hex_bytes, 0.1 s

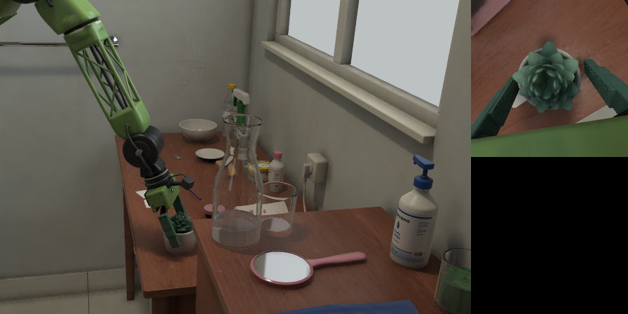R -104 694 1257, 39 92 -5, -13 0 -99, 104. Base. Camera 745, 2 36 93, 100 -6 0

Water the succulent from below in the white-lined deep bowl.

800800800800800800007800800800
